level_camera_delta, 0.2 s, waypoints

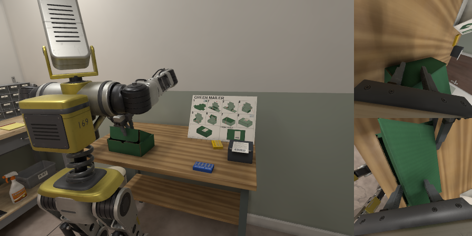R -299 386 1020, 10 97 21, 43 -24 87, 56. L -335 468 1167, 64 70 -30, 64 -71 -30, 40. Base. Camera 519, -1 30 95, 100 5 0

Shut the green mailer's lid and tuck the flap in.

R499511498511500495499 L501501500500500500500 B500500500
